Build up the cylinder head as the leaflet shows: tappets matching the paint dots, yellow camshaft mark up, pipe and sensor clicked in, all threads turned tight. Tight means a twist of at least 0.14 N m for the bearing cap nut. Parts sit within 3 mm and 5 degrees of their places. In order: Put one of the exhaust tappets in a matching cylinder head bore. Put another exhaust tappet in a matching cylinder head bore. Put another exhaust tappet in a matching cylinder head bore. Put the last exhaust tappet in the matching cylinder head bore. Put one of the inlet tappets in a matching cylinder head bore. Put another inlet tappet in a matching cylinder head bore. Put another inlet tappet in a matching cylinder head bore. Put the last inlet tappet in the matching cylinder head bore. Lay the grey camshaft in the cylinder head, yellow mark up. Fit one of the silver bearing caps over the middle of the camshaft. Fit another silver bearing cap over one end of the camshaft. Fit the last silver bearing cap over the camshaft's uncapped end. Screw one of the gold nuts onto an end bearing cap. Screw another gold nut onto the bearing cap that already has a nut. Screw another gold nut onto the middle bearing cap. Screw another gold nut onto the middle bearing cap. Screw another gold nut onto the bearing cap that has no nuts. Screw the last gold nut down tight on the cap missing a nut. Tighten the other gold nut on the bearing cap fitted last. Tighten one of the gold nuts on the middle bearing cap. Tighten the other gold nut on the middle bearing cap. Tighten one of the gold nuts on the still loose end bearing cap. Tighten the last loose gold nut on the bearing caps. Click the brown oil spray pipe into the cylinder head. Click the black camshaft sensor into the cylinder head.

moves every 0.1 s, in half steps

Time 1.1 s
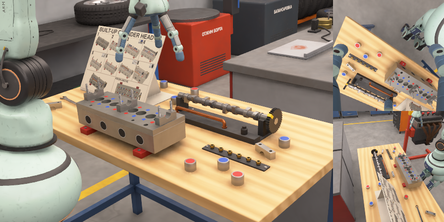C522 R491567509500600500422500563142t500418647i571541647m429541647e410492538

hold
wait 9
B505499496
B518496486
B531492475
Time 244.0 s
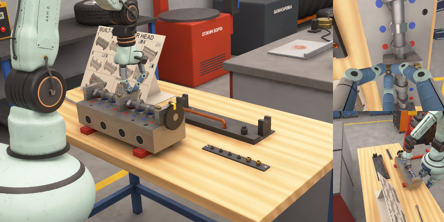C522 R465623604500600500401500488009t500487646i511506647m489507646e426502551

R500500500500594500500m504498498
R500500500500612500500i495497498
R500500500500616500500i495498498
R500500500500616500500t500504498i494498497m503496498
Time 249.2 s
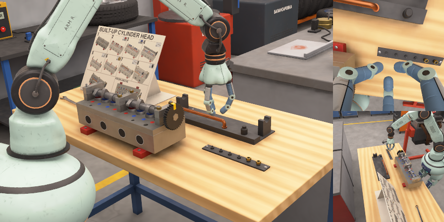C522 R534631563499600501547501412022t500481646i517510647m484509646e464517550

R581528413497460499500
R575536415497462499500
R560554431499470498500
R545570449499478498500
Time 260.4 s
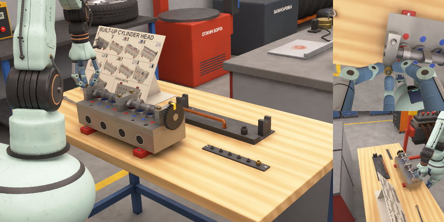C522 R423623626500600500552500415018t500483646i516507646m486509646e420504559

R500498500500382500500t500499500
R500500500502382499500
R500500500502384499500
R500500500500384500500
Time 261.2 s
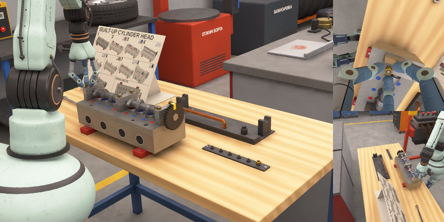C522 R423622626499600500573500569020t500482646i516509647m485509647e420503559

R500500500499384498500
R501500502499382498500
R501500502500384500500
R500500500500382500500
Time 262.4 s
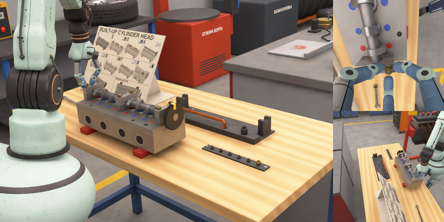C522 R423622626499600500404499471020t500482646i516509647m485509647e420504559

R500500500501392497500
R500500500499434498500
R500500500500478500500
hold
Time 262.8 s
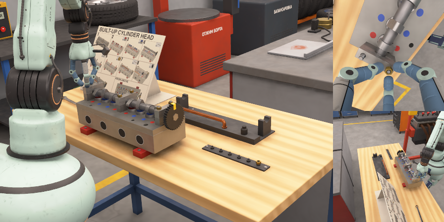C522 R423623626500600500431500427020t500482646i516509647m485509647e420504559

hold
Rt500504501i495498500m505497500
hold
Rt500505500i495498499
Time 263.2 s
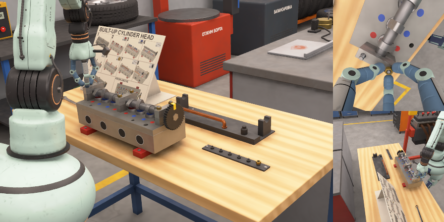C522 R423623626500600500431500427013t500485647i513507647m488507647e420503559

Rt500503499i496498498m504498498
R500500500500508500500t500503498i494497497m506497497
R500500500500550500500i495497497
R500500500500594500500m505497497
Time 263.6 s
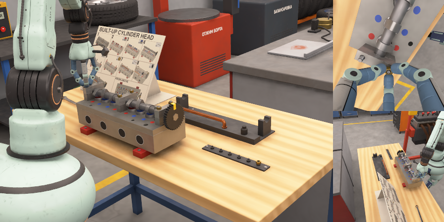C522 R423623626500600500421500439010t500487646i512506646m489507647e420503559

R500500500499614503500
R500500500499614503500m504497498
R500498500500618500500i495499498
R500498500500616500500
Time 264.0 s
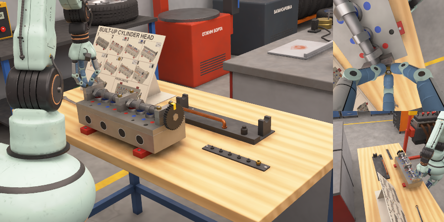C522 R423623626500600500403500522010t500487646i512506646m489506647e420503559

R500500500498618501500
R500500500498618501500
R500500500500618500500
R500500500501616502500
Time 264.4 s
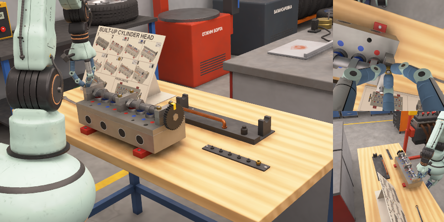C522 R423623626500600500456500590010t500487646i511506646m489506647e420504559

R500500500501618502500
R500500500500618500500
R500500500498616501500
R500500500499616503500
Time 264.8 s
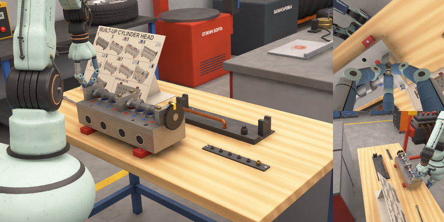C522 R423623626500600500542500591010t500487646i511506646m489506647e420504559

R500500500501618502500
R500498500500616500500
R500498500500618500500
R498500501500618500500
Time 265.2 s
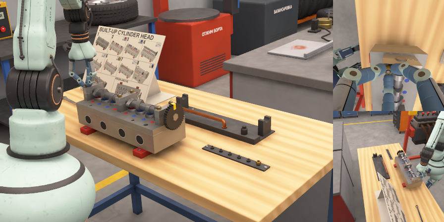C522 R423622626500600500597500523010t500487646i511506646m489506647e420503559

R498500501500616500500i496498498m504496497
R500500500500616500500
R500500500501616502500
R500500500501618502500
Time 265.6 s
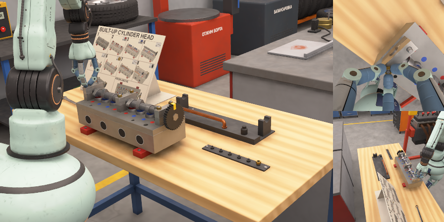C522 R423623626500600501579501439009t500487646i511506646m489506646e420503559

R500500500498616501500
R498500501498608501500
R498500501500568500500m504497498
hold
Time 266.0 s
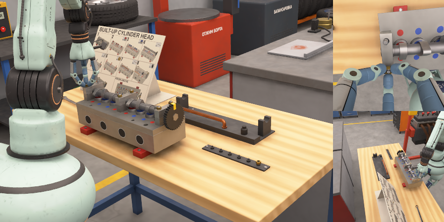C522 R423622626500600500518500402009t500487646i511506646m489506646e420503559

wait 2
R501500502500500500500t500501499i498499499m502499499
Rt500499500i499500500m500499500
Rt500497500i502501500m498501500
Rt500496501i503502500m497501500
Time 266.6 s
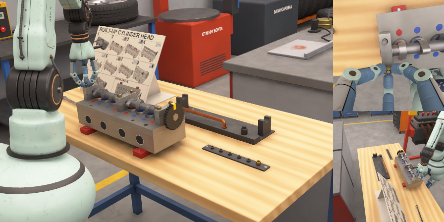C522 R423622626500600500516500401011t500486646i512507646m488506647e420503559

Rt500498500
Rt500499500i502501500
R499502498500474500500m498501500
R499502498500426500500t500499500i501501500m499502500
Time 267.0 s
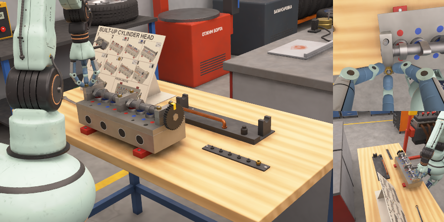C522 R423623626500600500524500403016t500484646i514508646m486507646e420503559

R500500500500394500500
R501500502500386500500m499501500
R501500502502386499500i501500500
R500500500502382499500
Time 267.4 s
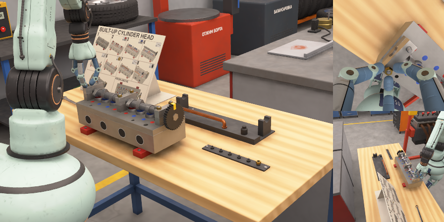C522 R423623627500600500588501453019t500483646i515509646m485509646e420504559

R500500500500382500500t500499500
R500500500500384500500
R500500500502384499500
R500500500502382499500
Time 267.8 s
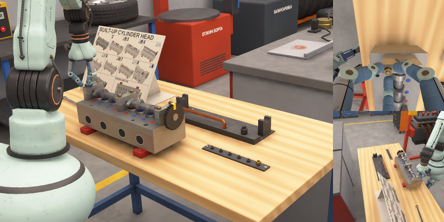C522 R423623626499600501592500539020t500482646i515509646m484509646e420503559

R500500500499384498500
R500500500499386498500
R500500500500382500500
R500500500500382500500
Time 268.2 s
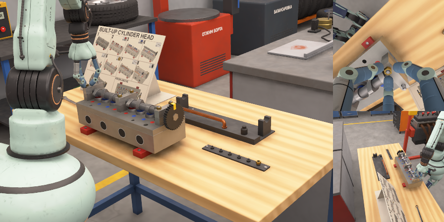C522 R423623626500600500527500596020t500482646i515509646m484509646e420504559

R500500500500382500500
R500500500500384500500
R500500500502384499500
R500500500502384499500
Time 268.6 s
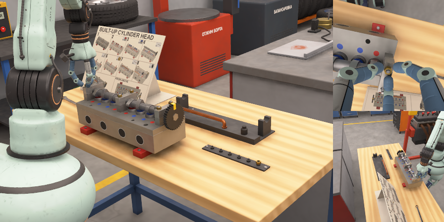C522 R423623626499600500443499582020t500482646i515509646m484509646e420504559

R500500500501382497500
R500500500499382498500
R498500501500384500500
R500500500500386500500
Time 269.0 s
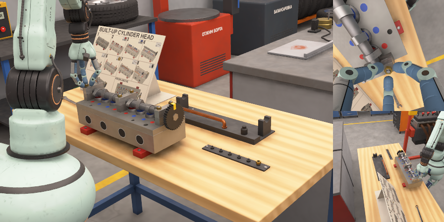C522 R423623627499600500400499506020t500482646i515509646m484509646e420504559

R500500500502384499500
R500500500502382499500
R500500500499408498500
R500500500499456498500
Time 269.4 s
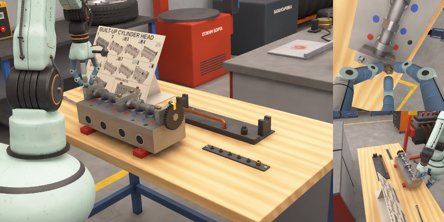C522 R423623626500600500427500432020t500482646i515509646m484509646e420504559

hold
hold
Rt500504500i496498500m504498500
hold
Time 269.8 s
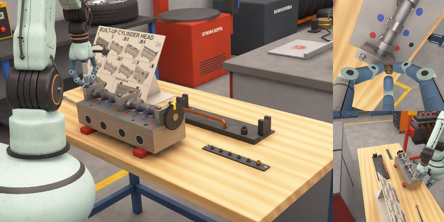C522 R423623626500600500430500429016t500484646i514508646m486508647e420504559

Rt500504501i496498500m504498500
Rt500504501i497498500m503498500
Rt500501499i496498498m503498498
hold
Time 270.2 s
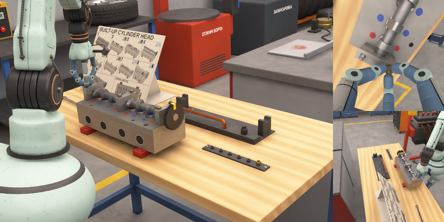C522 R423623626500600500430500429010t500487646i512507647m489506646e420504559

R500500500500508500500t500504498i494496497m505497498
R500500500501548502500t500504499i495497498
R501500502501592502500m504498499
R500502500500612500500i494498498
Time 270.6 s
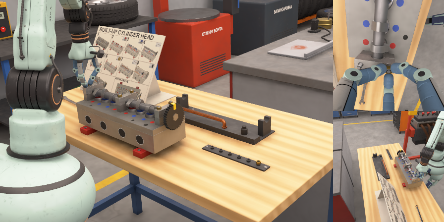C522 R423623626500600500405500468009t500488646i512506647m490506646e420504559

R500502500498618501500
R500500500498618501500i493497497m504497498
R500502500500616500500
R500502500500616500500m504497498
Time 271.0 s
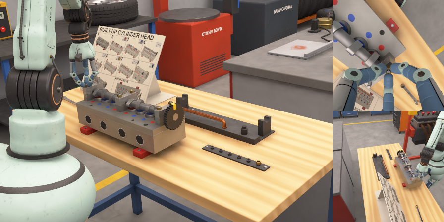C522 R423623626500600500416500554009t500487646i511506647m490506646e420504559

R500500500499616503500
R500502500499618503500
R498502501500616500500
R498500501500616500500
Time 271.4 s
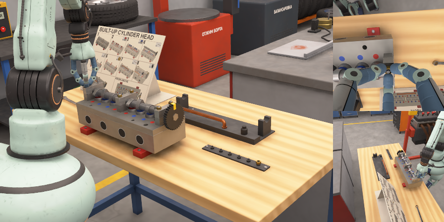C522 R423623626500600500489500599008t500487646i511506646m489505646e420504559

R500500500500618500500
R500502500500618500500
R498502501501616502500
R500502500501614502500
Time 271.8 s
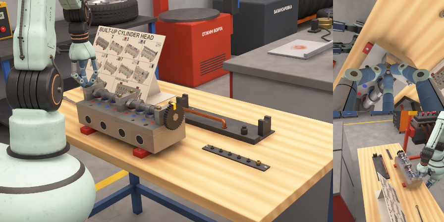C522 R423623626500600501570500571008t500487646i510506646m489506647e420503559

R500502500499616503500i496498498
R498502501498618501500
R498502501500614500500
R498500501500616500500
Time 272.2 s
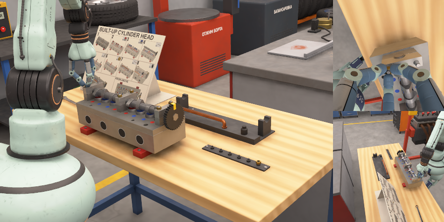C522 R423623626500600500600500490008t500488646i510506646m489506647e420504559

R500500500500616500500
R501502502500616500500m505495497
R498502501501618502500
R498502501501618502500
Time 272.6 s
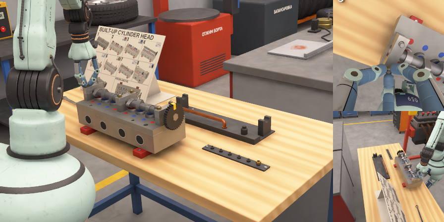C522 R423623626499600500555501417008t500488646i511506646m489506646e420504559

R501502502500606500500
R499502503500568500500
R499500503500524500500
hold
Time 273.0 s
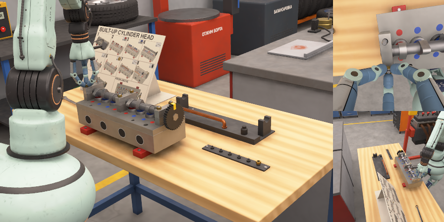C522 R423622626500600500516500401008t500488646i511506646m489506646e420503559

hold
Ri496498498m504497498
R500502500t500501500i499499500m501499500
Rt500499500i501501500m499501500
Rt500496500i503502500m497502500
Rt500494500i504503500m495502500
Rt500494500i505503500m494503500
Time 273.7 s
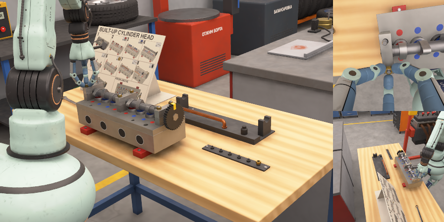C522 R423623626500600500517500401014t500485646i513508647m487507647e420504559

Rm496502500
Ri502501500m499501500
R500496500
R500478500t500500501
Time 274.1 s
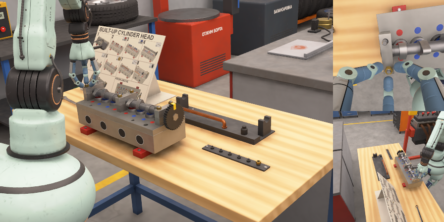C522 R423622626500600500517500401022t500481646i517510647m484509647e420503559

R504458501500498500500
R531450497500490500500
R561456497500480500500
R588484496498470501500
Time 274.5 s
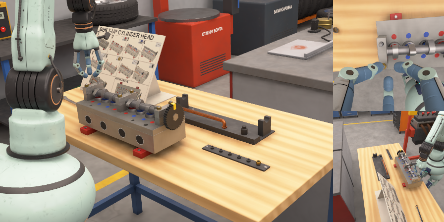C522 R429613626500600501524501403022t500481647i517510647m484509647e421502553

R606514493497464499500
R610530487499464498500
R610530479501464497500
R609530473501464497500
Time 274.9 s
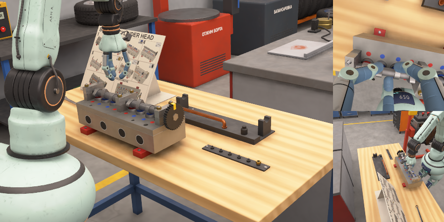C522 R453617623499600500550501413022t500481647i517510647m484509647e426504557

R608528469499464498500
R608530463499464498500
R606530459499464498500
R603528456501466497500
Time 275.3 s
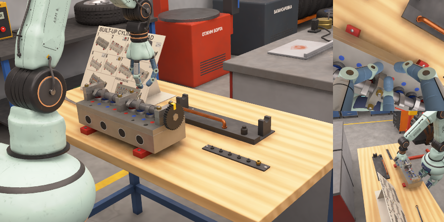C522 R476624615499600500571501430022t500481647i517510647m484509647e435507561

R603528450501466497500
R599526449499468498500
R599526445499468496500
R596526442499468496500
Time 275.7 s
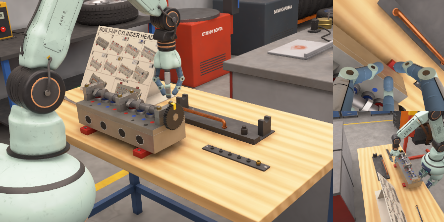C522 R499630604499600500587501450022t500481647i517510647m484509647e446511562

R593524439499468498500
R591524435499470498500
R592524430499470498500
R588524425499470498500
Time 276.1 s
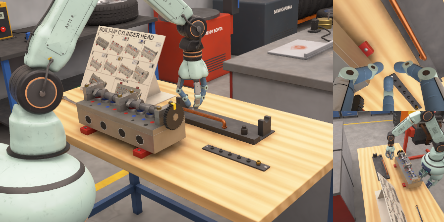C522 R519635589499600500596501472022t500481647i517510647m484509647e458517560

R583524423499470498500
R579524420499470498500
R576522417499472498500
R571522415499472498500
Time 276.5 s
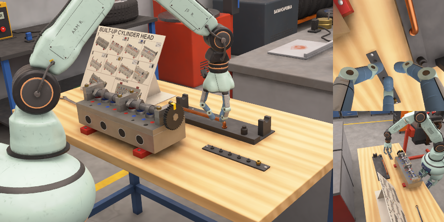C522 R537640571499600500600501494022t500481647i517510647m484509647e470524554

R568522411499472498500
R565522408499472498500
R561522405499472498500
R555520412499474498500
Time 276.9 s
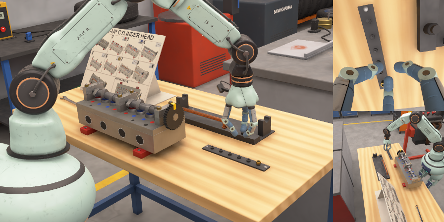C522 R551645551499600500599501515022t500481647i517510647m484509647e481531546

R549518418499478498500
R535514438499484498500
R523508458499488498500
R511504479
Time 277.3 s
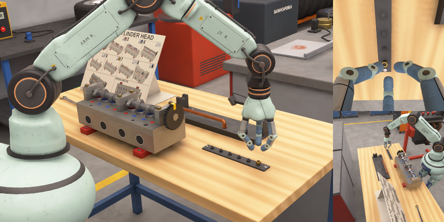C522 R559648537499600500596501528022t500481647i517510647m484509647e487537539

hold
hold
hold
R499512498t500501500i499499500
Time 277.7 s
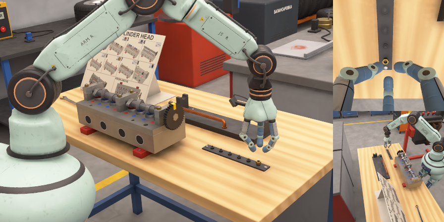C522 R560648536500600500596500529022t500481647i517510647m484509647e487537538

R498528494
R495538493
R495540493499500498500
R499532496
